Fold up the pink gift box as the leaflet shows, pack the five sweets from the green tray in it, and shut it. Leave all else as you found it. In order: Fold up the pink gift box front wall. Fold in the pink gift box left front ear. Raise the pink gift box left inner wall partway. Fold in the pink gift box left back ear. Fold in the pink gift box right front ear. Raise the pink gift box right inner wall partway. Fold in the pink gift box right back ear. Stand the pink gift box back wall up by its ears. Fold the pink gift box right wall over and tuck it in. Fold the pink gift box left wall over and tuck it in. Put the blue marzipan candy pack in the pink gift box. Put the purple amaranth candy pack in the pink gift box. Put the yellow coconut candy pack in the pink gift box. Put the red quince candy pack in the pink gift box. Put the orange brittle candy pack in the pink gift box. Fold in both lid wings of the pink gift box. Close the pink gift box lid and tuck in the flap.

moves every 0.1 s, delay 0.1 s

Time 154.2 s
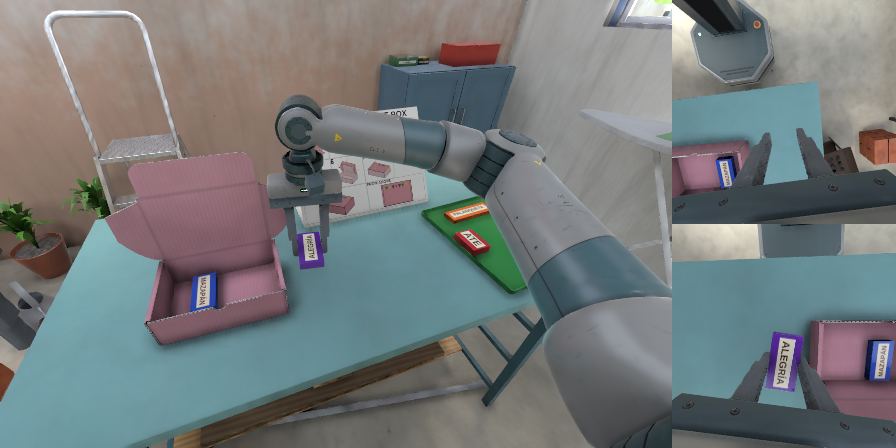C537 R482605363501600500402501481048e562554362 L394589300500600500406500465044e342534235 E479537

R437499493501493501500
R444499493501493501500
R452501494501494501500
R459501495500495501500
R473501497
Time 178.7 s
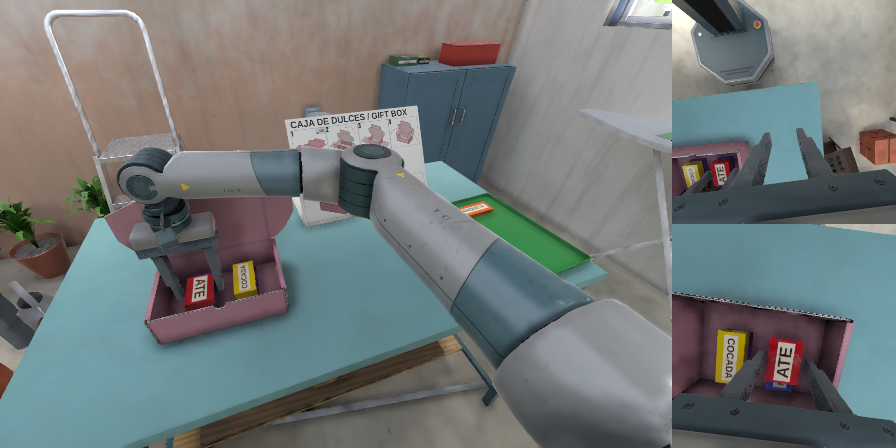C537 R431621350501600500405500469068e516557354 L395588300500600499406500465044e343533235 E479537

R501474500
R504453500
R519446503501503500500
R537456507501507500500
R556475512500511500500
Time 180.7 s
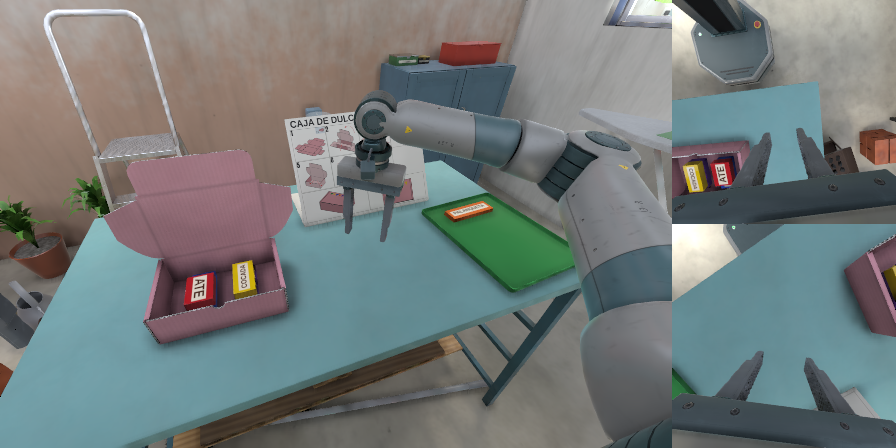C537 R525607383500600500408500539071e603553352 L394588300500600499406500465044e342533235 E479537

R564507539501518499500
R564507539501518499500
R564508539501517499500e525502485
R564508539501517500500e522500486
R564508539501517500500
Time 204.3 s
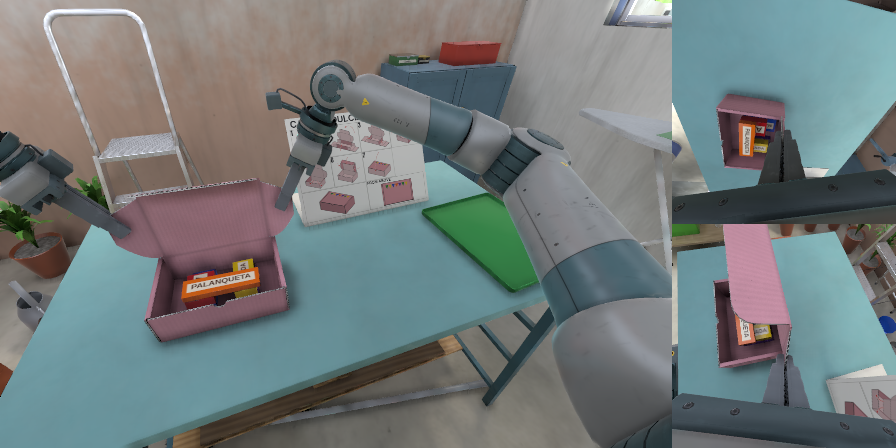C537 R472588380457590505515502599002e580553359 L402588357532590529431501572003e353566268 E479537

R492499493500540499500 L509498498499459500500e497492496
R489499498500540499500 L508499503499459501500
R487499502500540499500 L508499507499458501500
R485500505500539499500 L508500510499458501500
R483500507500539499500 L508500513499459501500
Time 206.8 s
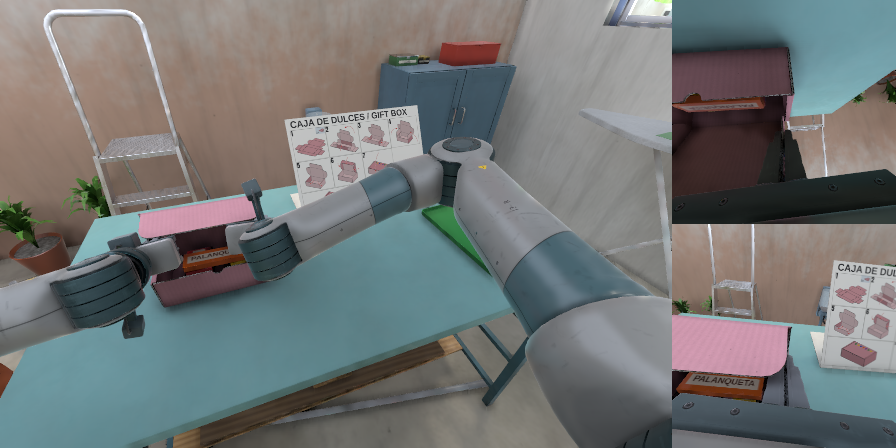C537 R460599383472544585595503530002e554558362 L409599364466544583409505460025e356577270 E479537

R501501499500500501500
L502499497
L507492484500501501500
L509484470500501500516
L496481463500502500500
L478481466499503501540e475482462
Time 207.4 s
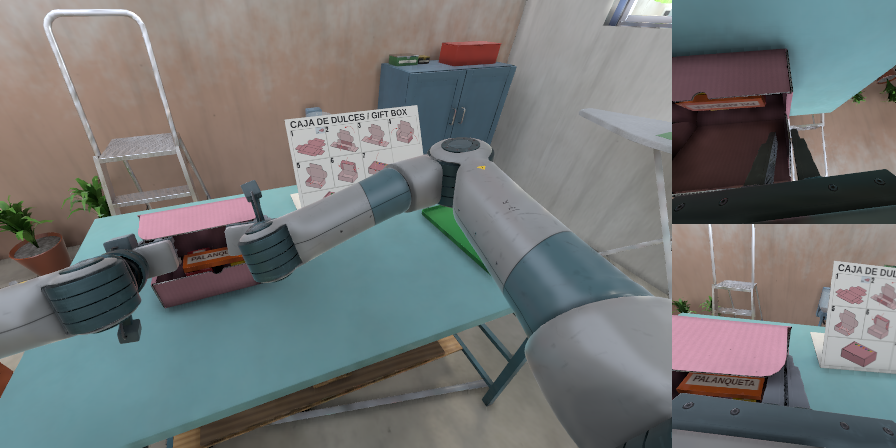C537 R460599383471544585595503530002e554558362 L410596358466544583408504461040e355576269 E479537

L467480477493510504540
L470477487485519506540
L482475496480526508531
L492473501477529509500
L499473503477530509500
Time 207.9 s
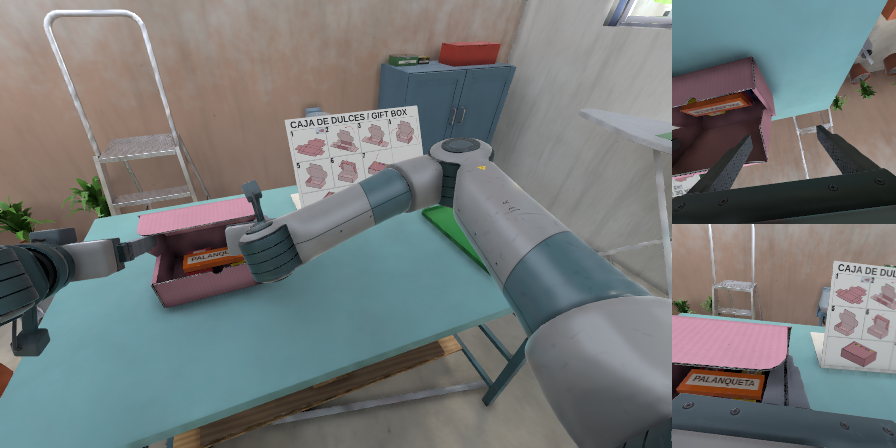C537 R460599383472544585595503530002e554558362 L400587351481556580402492483112e343560248 E479537

L502472504477530509500
L504474503477530509500
L506476504477531509500
L511480505476531509500
L516484508477531509500
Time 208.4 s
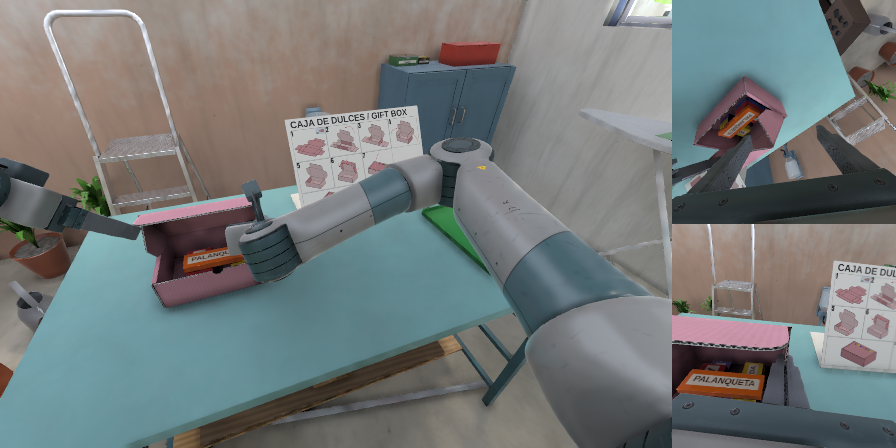C537 R460599383471544585595504530002e555558362 L400576353504581559407480532112e346545253 E479537

L525491513477531509500
L532498519477530509500
L538504522477530510500
L541505524477530510500e560479571
L541506524477530510500
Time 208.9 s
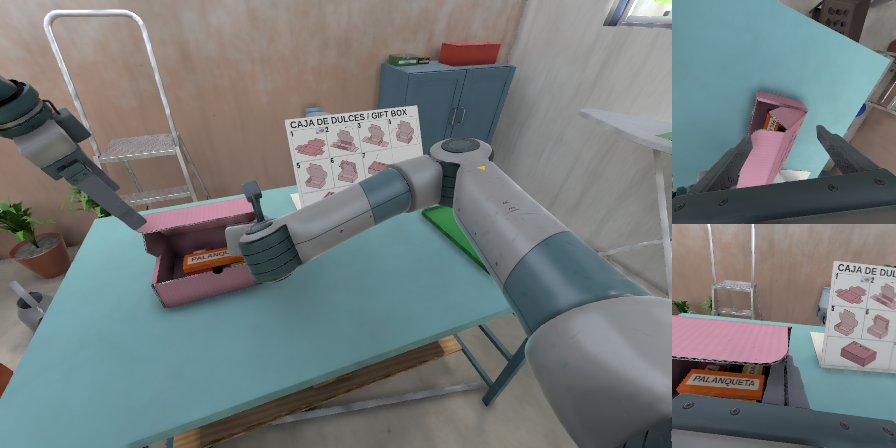C537 R460599383472544585595503530002e554558362 L412573360511597523435489575112e364535280 E479537

L539508523478529510500e574479564
L530520518483523508500e559487546
L519530512490515506500
L507534507496507503500
L501531505
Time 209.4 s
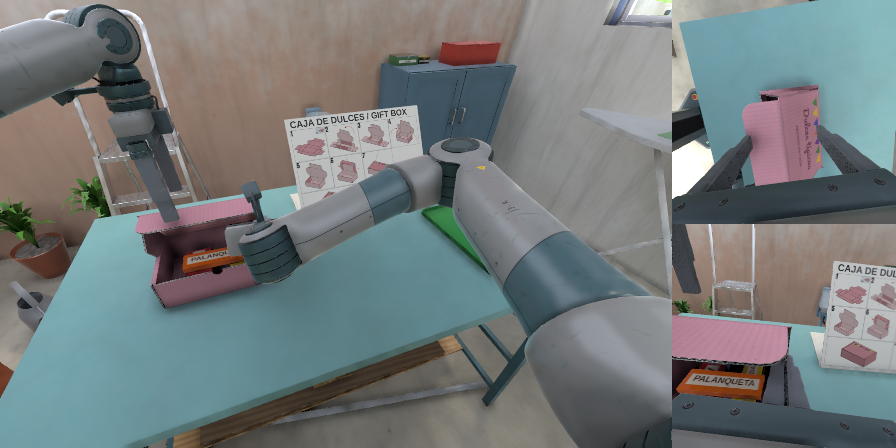C537 R459599383471544585595503530002e554558362 L425581368503600494466507594112e385532298 E479537

L499520504
hold
hold
hold
R500500500499500501522
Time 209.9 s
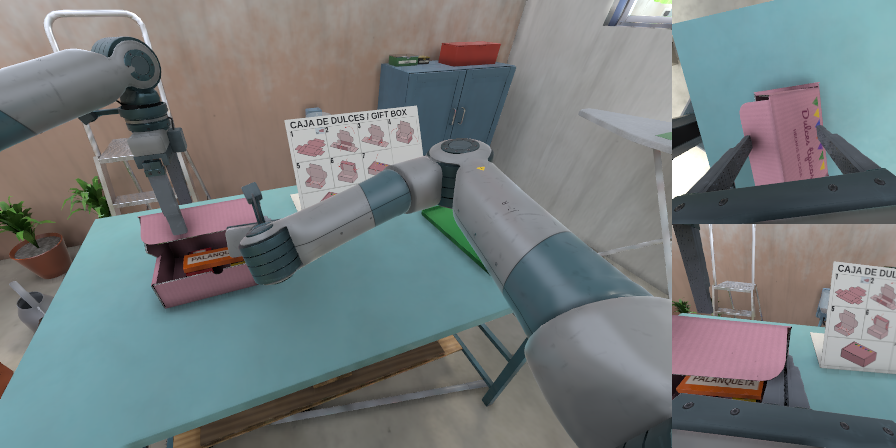C537 R460599383471543586595503530002e554558362 L425586369503600492467508594112e386535300 E479537

hold
hold
hold
R501498496e498494500
R505492482499501500500e491476499
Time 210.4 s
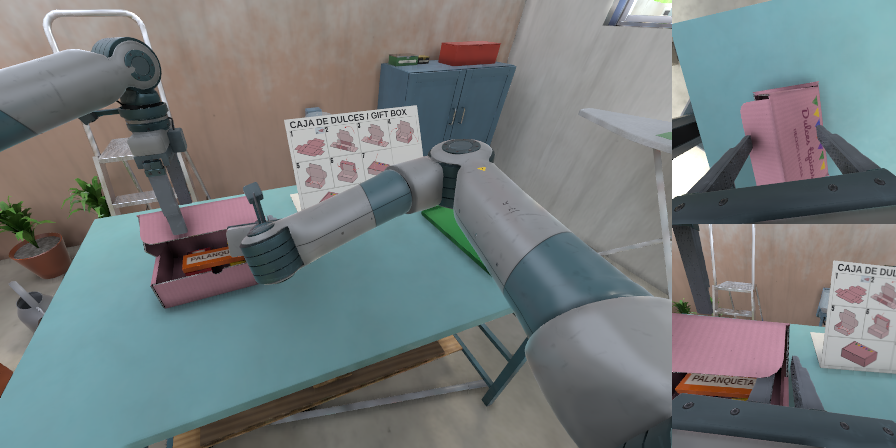C537 R460600383471543585595504531024e555558362 L425587369503600492467508594112e386535299 E479537

R511485469e486454497
R525481471499502500500e499443496
R540482486499502500540e523452495
R555486507499502500540e554469495
R562490521499501500540e574483492 L501505499501500501500
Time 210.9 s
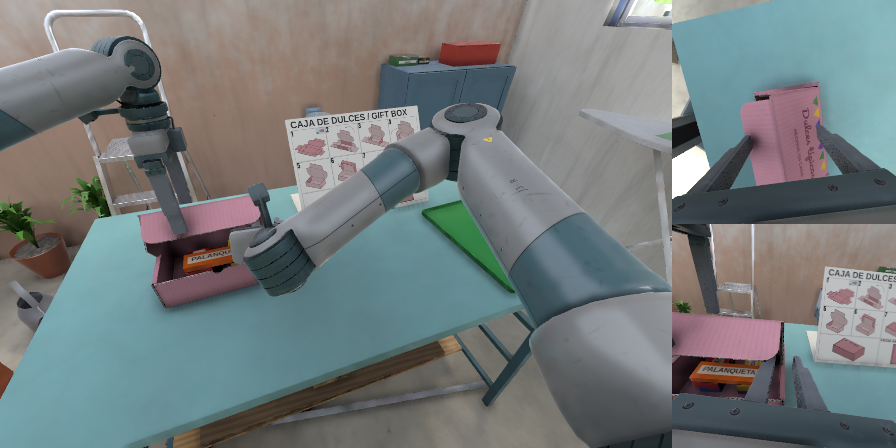C537 R469594375472543586596504529061e559540361 L425586369503600492467508594112e386535300 E479537

R561490527499501500525e580491489 L502512495500500501500
R554492526e575496486 L503517490499500500500
R545492523500500500500e564498484 L504524488497500499500
R538493520e554499484 L503528488496500498500
R526496513 L503527491496500498500
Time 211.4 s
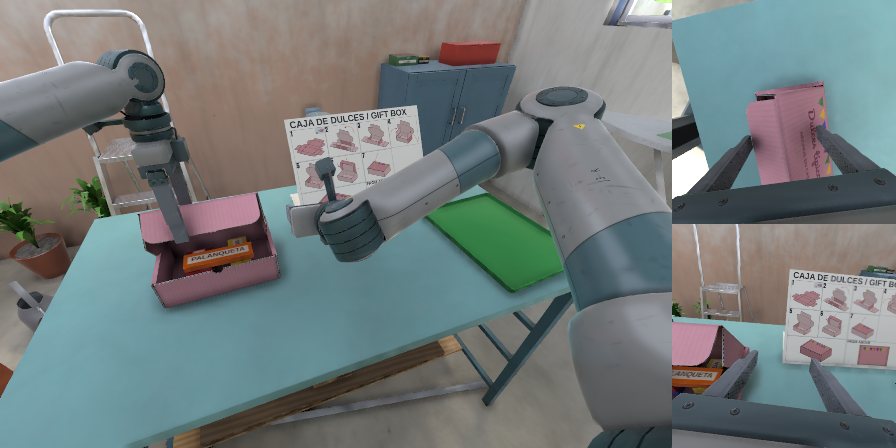C537 R492589386472544586596504529090e589537355 L426592367503600491466510594112e383538299 E479537

L502525493496500499495
L501523495498500500500
L500523497499500500490
L500523499499500500490
L499521499496500499490
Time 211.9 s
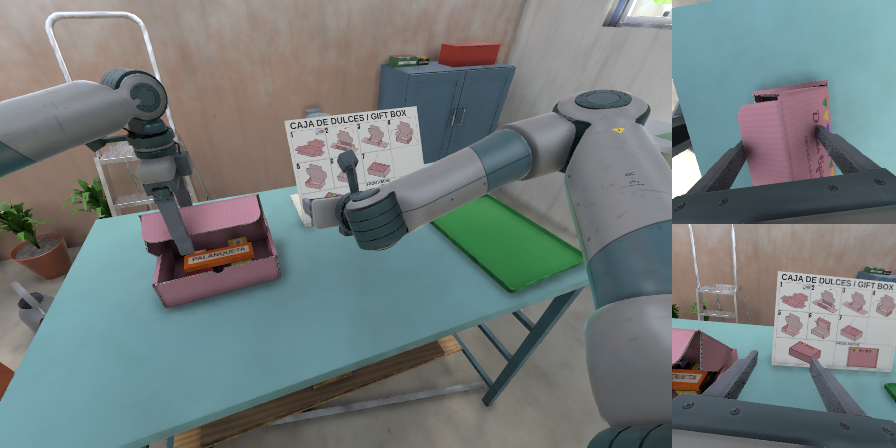C537 R497589389473544586596504529090e594538354 L426596367501600500466501594110e379540297 E479537

L499520499493500499490
L500518499491500498490
L500518497490500498490
L501517495489500497490
L502517493489500497490
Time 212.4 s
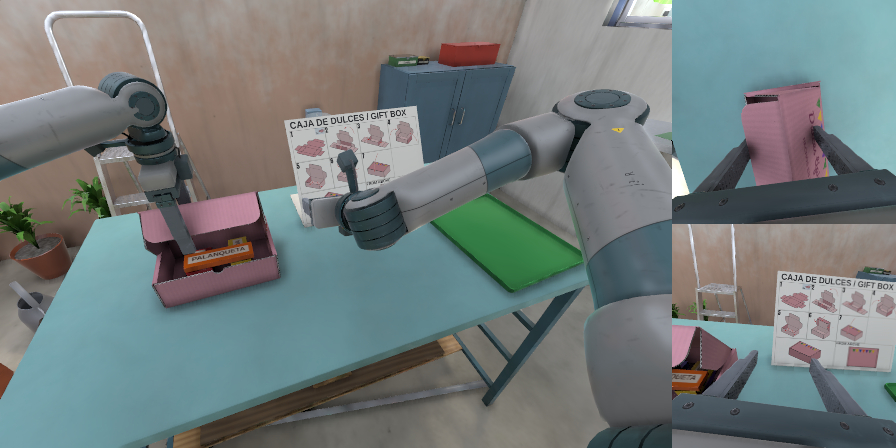C537 R497589389473544586596504528090e594538354 L425597369499600505466495594101e378540296 E479537

L502517492489500497490
L503517492488500497490
L503517491488500497490
hold
hold
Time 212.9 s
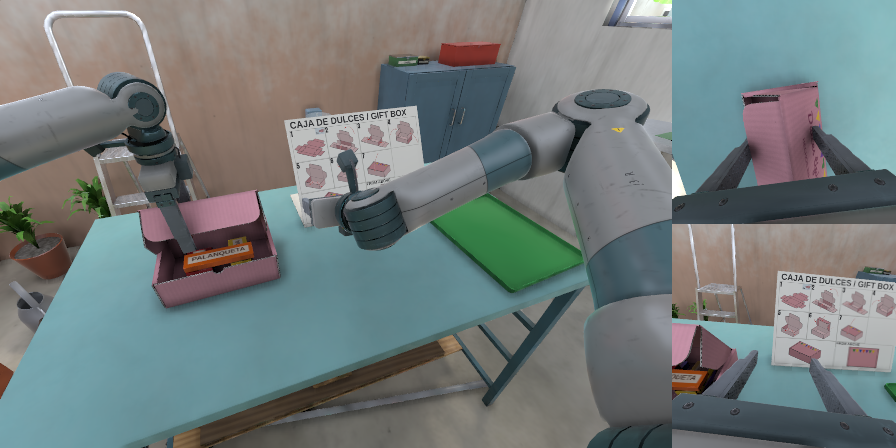C537 R497589389473544586596504528090e594538354 L425597369499600507466493594097e378540296 E479537

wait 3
R499501500
hold
hold
L503516490487501497510
L503516490487501497503
L503512492490500498505e509503507
L502498497498498500500
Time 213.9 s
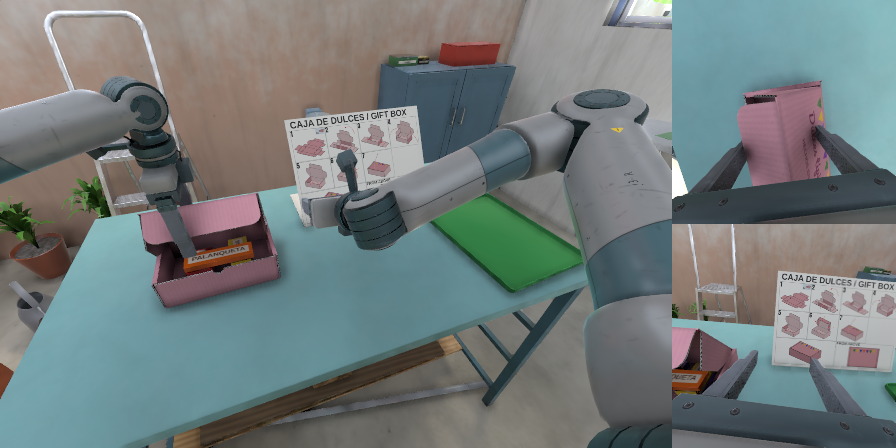C537 R496589389473544586596504528090e593538354 L425598368500600503466497594106e379541296 E479537

L502495497501498501500
L503495493
L504497490499499500511
L505500488
L504502489497500499512
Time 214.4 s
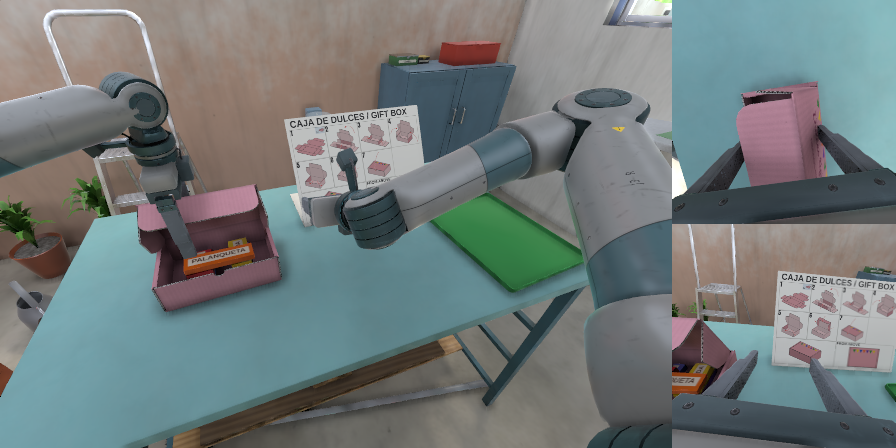C537 R496588388473544586596504528090e594537353 L426597366498600505465495593116e378539295 E479537

L503502491
L501502494497501499500
hold
hold
hold
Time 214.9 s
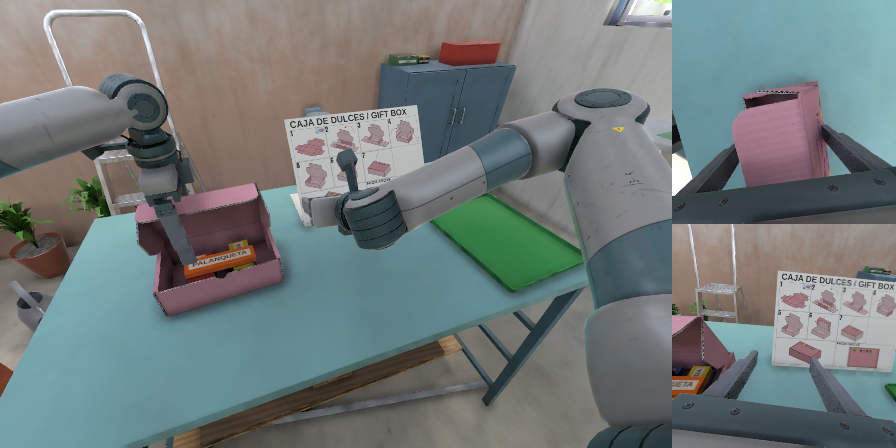C537 R496589388473544586596504528090e594537353 L427597364499600503465497594128e377539294 E479537

R489505492497498498460
R478509484493495495460
R467514477490493493475e468488508
R462516473489492492500e461484508
R456518469487491490500
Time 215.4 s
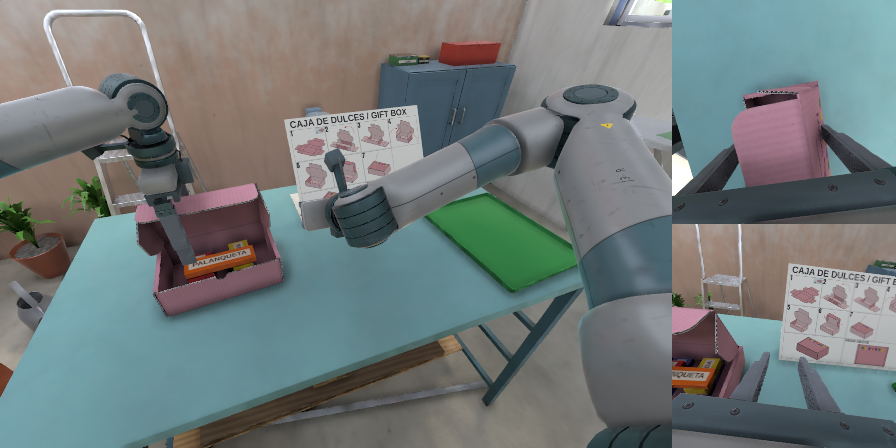C537 R489592383471552580594501533044e584534356 L427597364499600502465497594128e377539294 E479537

R451520467485490489500
R449517474485490490500
R452512487488491491500e459491504
R461503508492494495500e471492501
R470496523e482494500
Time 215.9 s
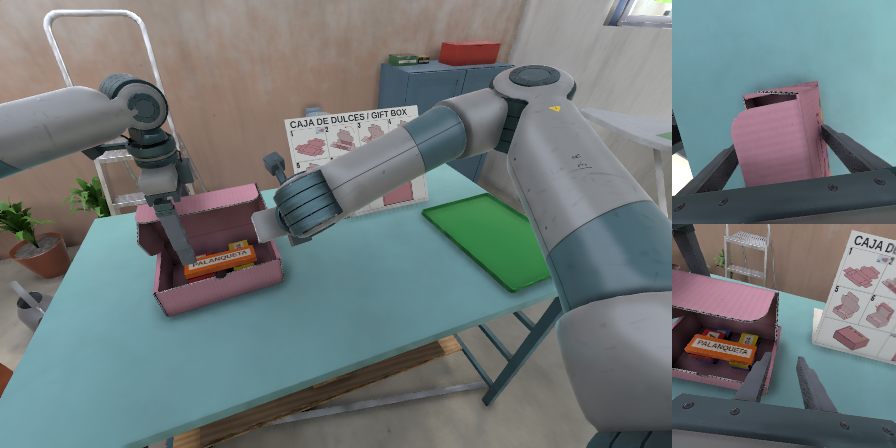C537 R469599374470570564589495546044e565530358 L427597364499600502465497594128e378539294 E479537

R483495523
R492497513
hold
R500500500501500500480
hold
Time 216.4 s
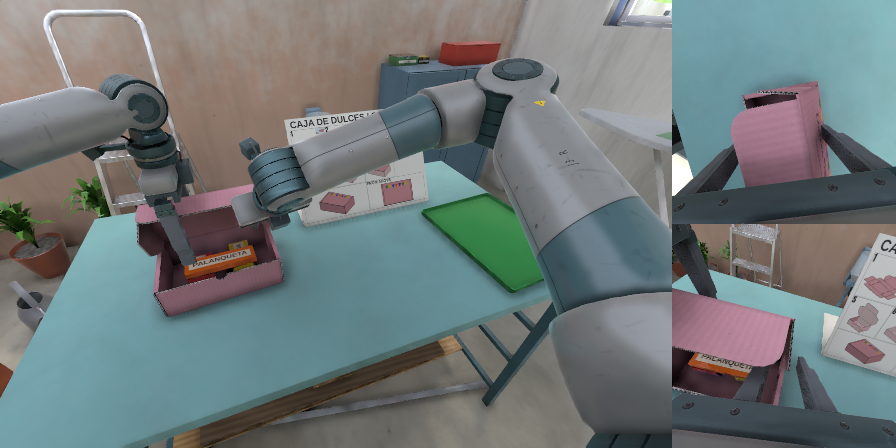C537 R462597380470572562588496548044e563529358 L427597364499600502465497594128e378539294 E479537

R501500499500500500500
hold
R500500499500500500476
hold
hold
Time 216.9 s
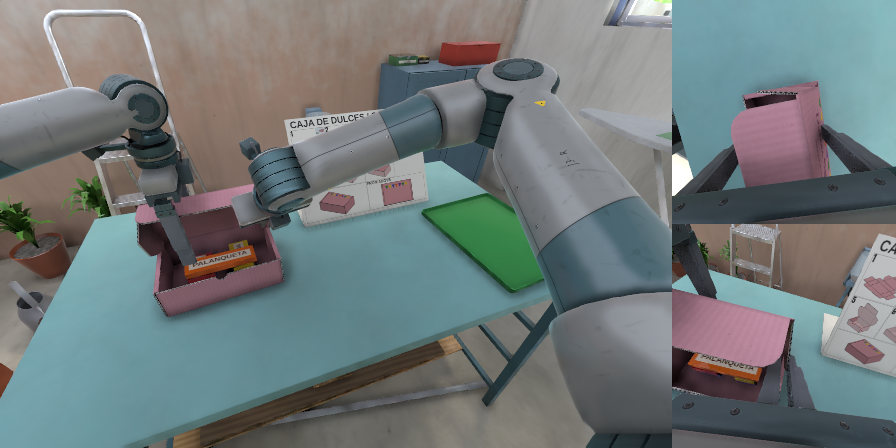C537 R463597380470572562588495547003e563529358 L427597364499600502465498594128e377539294 E479537

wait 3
L500499501
L495497502
L477495494
L456494484
L440495474e461500463
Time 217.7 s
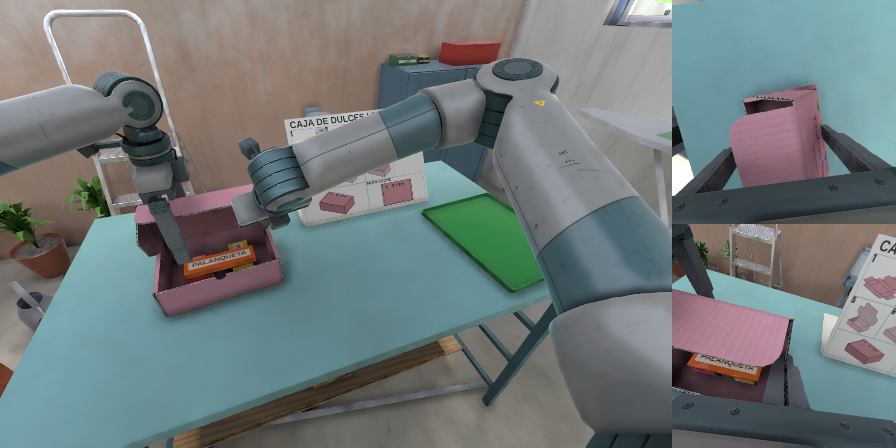C537 R462597380470572562588496547002e563529358 L420596362499600502465498594128e374539291 E479537

L436496471501498499500e459500458
L445498471505489497500
L458500473511480495500
L473503475515473494500
L483504478517469493500
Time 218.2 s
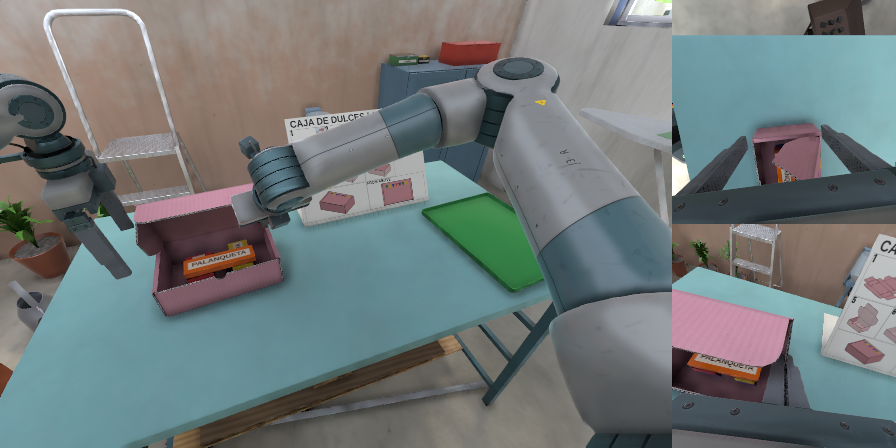C537 R463597381470572562588496547002e563529358 L399595351503599513448491585128e355541270 E479537

L490504481517468492500
L494504483518468491460
L497505484518468491460
L501505485518468491460e484509463
L506504487518468492460e489508473
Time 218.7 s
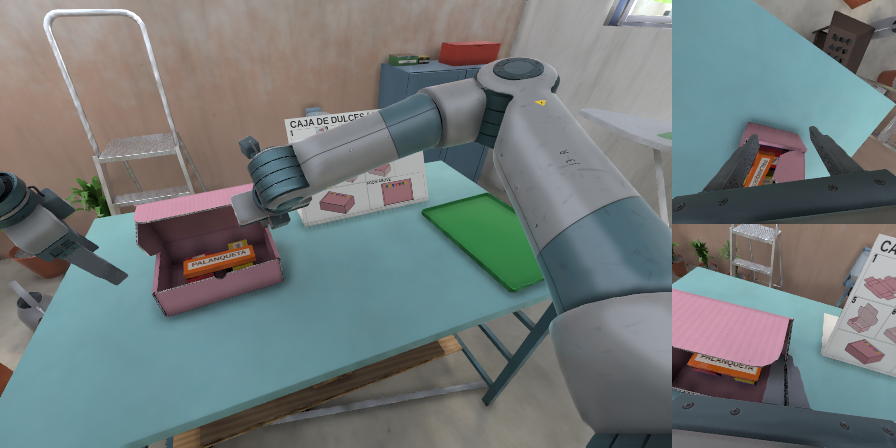C537 R463597381470572562588496547002e563529358 L396597344501592540413481546086e345547250 E479537

L511504489517468492460
L517505491517468492489
L521505494517469491500
L523504497516472492500
L525504501514475493500
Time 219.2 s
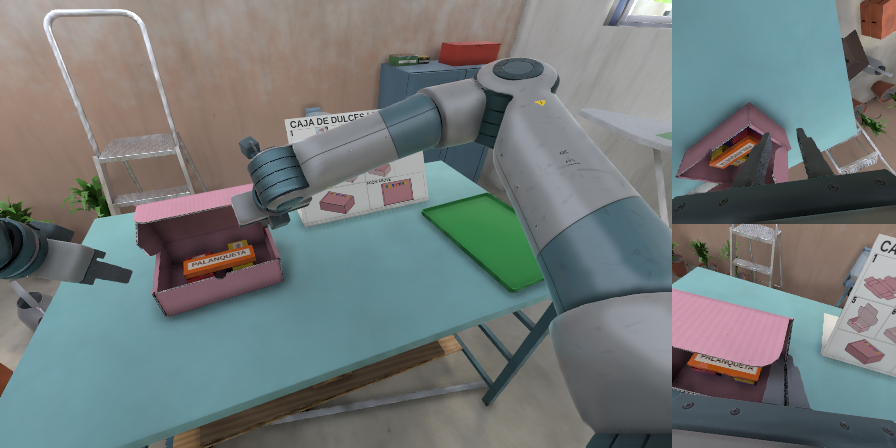C537 R463597381470572562588495547002e563529358 L402599341487579560401486497044e344551249 E479537

L527503508512479495500
L528502513510483496500
L520501512506489497500
L511501506
hold
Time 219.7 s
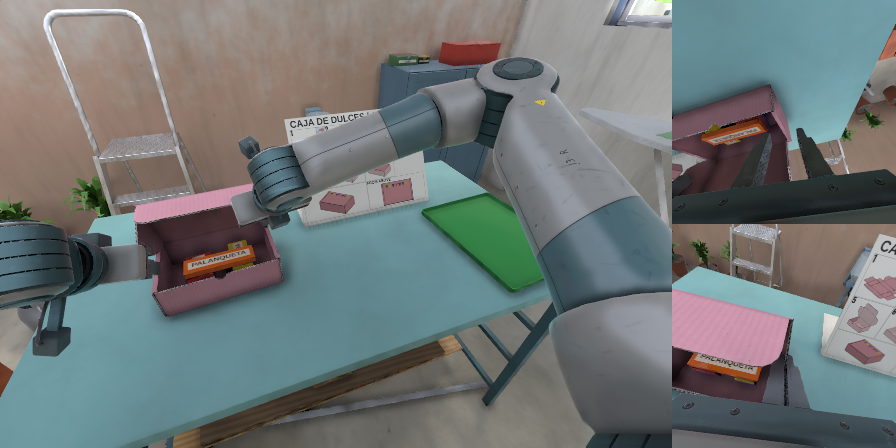C537 R462597380470572562588495548002e563529358 L412599345477572565404494473044e351555265 E479537

hold
hold
L498498509
L495496519500499500500
L492493531501498499500e506494509
L491492536
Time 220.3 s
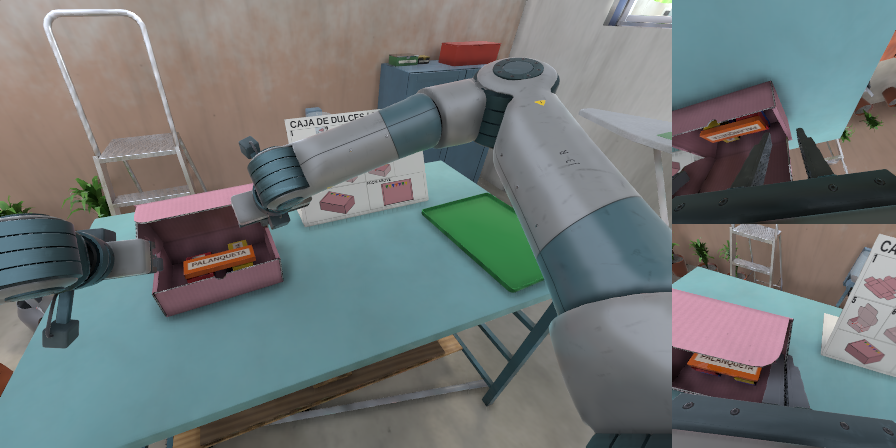C537 R463597381470572562588495547002e563529358 L411598349477572565404494473044e352554267 E479537

L493493527
L496497514
hold
L500500500500500500480
hold
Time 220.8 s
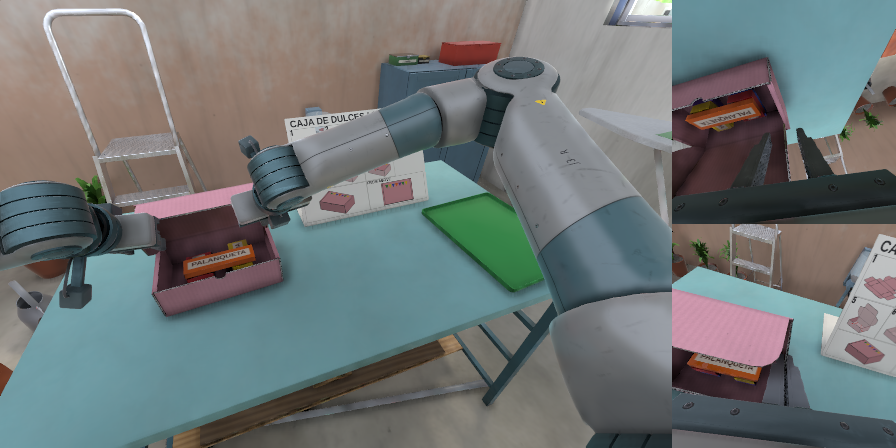C537 R463597381470572562588495547002e563529358 L408596357477572565404495472039e353553268 E479537

hold
hold
L500500499501500500476
hold
hold
